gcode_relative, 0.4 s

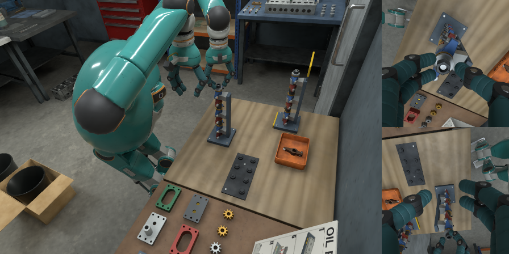R 328 -255 379, 0 0 -100, -91 41 0, 33, tips 0 -26 145, 12 25 147, -12 25 147. L 413 -70 281, -1 0 -100, 99 13 -1, 22, tips 0 20 146, 12 -19 147, -12 -19 147. Base. Camera 431 -844 780, -14 72 -68, 99 9 -10

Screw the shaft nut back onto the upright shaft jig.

T1 G91 G1 X0.0 Y0.0 Z0.0 A0.0 B0.0 C0.0 S33.7
T2 G91 G1 X-0.5 Y1.4 Z-0.7 A0.4 B0.0 C49.8 S13.2
T2 M100 (thumb) 0.0 -4.2 -0.1
T2 M100 (index) 0.0 4.0 0.1
T2 M100 (middle) 0.0 5.6 0.0
